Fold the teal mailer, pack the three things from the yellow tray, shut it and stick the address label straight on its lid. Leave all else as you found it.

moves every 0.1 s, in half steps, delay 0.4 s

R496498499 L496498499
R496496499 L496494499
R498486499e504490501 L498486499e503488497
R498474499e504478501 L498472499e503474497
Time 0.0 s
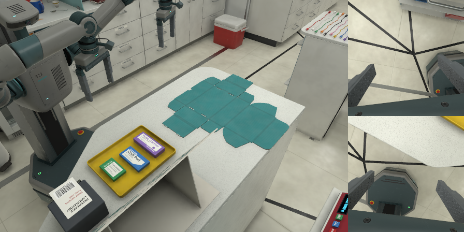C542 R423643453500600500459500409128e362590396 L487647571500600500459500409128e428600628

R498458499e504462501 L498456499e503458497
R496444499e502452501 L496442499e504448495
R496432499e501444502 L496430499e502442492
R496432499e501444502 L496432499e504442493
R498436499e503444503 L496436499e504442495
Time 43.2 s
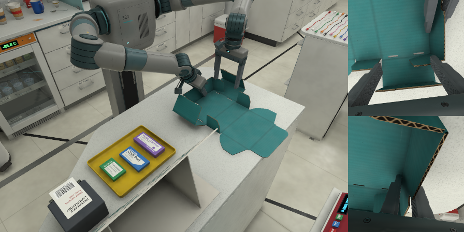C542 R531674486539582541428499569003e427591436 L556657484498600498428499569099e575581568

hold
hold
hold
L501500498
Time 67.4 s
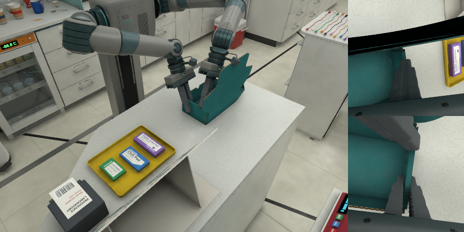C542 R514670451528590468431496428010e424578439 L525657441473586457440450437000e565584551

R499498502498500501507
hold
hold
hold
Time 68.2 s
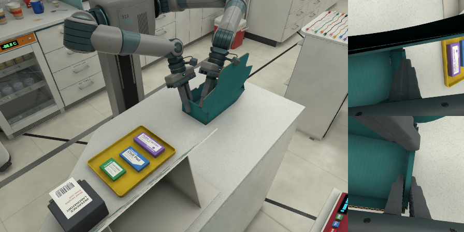C542 R514670451527590467431494428011e425578439 L525657441472585456441448438000e566585552

L501512502
R499498502502502499500 L501500502504504495500
L503486505504506495500
R499498502499502502500 L507466521503518490500
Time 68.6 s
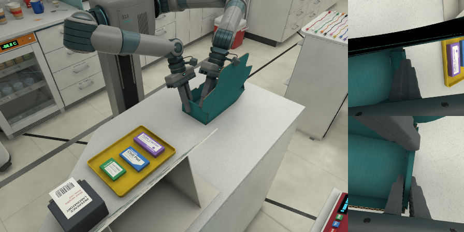C542 R514670451527590467431494428011e425578439 L525657441472585456441448438000e566585552

L515446542503534482510
R498498501 L524444569504556472508
L532458592504574464512e516474532
L539472605505584460500e517476534
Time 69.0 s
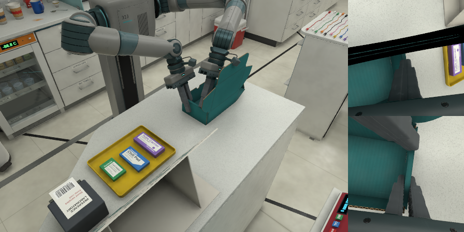C542 R514670451529590469430498428009e423579438 L525657441472586457439450438000e566585551

L543478610506590458513e518476539
L543480612508592457500e516476538
L547480611508594457514e516476540
L553492607508594457500e517480540
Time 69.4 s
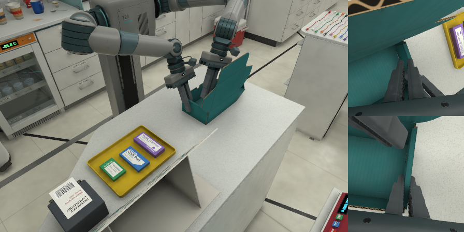C542 R514669451529590469430498429009e423578438 L528649449474590465420459455018e567581555

L560506603508594457525e519488541
L565520598508594457500e521494543
L565532592508590457531
L558550575507578462500
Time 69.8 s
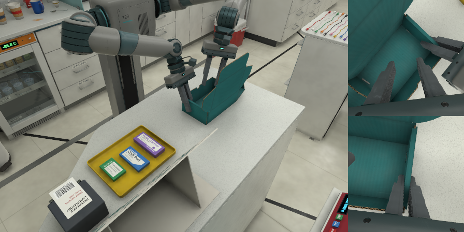C542 R514669451529590469430498429009e423578438 L535646466482596479402481499045e571576562

L546566557506560471520
L529568536503536482500
L513556518
L504540507501506496500
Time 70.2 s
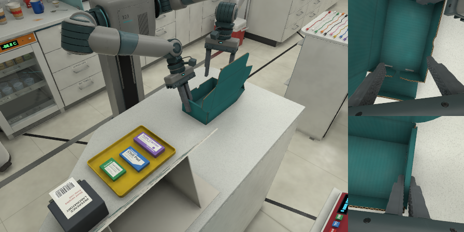C542 R514669451529590469430498429009e423579438 L545648481497599488412503548100e574574570

L501526502
L500516500
L502514499502500501494
hold
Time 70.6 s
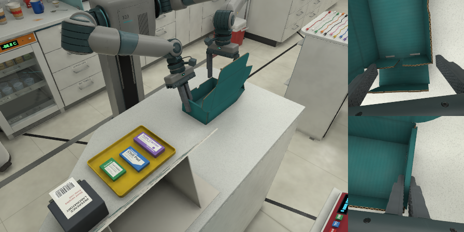C542 R514669451529590469430498429009e423579438 L551658488507599489428512569120e577578574

L502512499503500503486
R500502500498500501500
hold
hold
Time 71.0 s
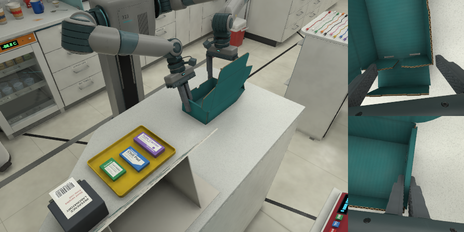C542 R514669451529591469430498429009e423579438 L552660488509599488429514569116e578579574

hold
R500512500500500500500
R500520500503500497500
R499522502
R500520500 L500508500
R500514500 L498498501e499498498
